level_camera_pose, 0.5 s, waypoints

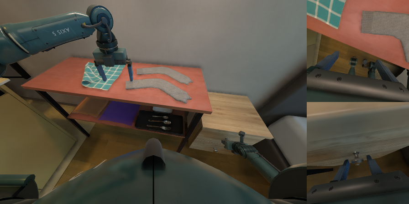R 533 733 286, 21 81 55, 97 -14 -17, 52. L -159 263 391, 0 100 0, 100 0 0, 110. Base. Head 0 47. Camera 1171, 0 73 68, 100 0 0
R633683321521581555597486483052 L460566348500600500600500500110 B500500500 E500500

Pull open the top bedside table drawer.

R634683323521581555597486483045
